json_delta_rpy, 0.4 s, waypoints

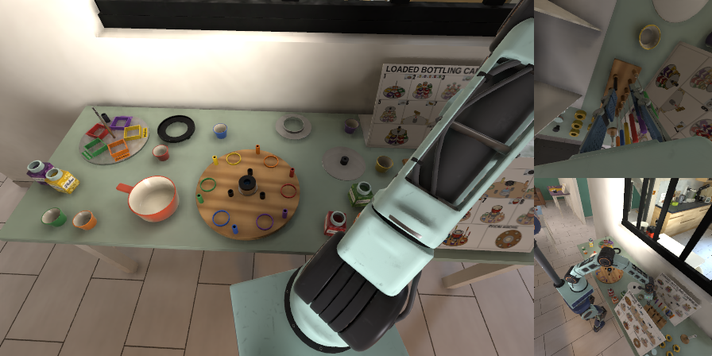R 370 -528 173, 9 -21 -97, 91 42 0, 30. Base. Camera -10 118 751, 55 -13 -83, -23 -97 0

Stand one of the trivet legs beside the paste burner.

{"arm": {"position": {"x": -4.6, "y": -35.4, "z": -35.1}, "rotation": {"roll": -1.1, "pitch": -0.5, "yaw": -4.2}}}
